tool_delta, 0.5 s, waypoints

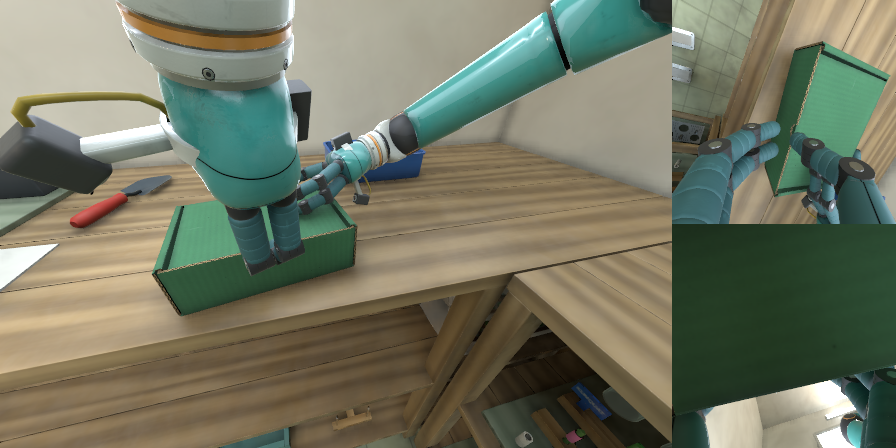R -80 166 331, -87 30 -40, 36 -18 -91, 78, tips 0 -47 146, 12 49 146, -12 48 147. L -74 132 172, -17 92 34, -53 -38 76, 10, tips 0 14 146, 12 -12 147, -12 -13 146. Base. Head -21 34. Camera 250, 0 56 83, 100 0 0

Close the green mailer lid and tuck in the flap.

R504499500501501496501t500499499i500496501 L522506487515502488499t500499500i500500500m500500500 B500500500
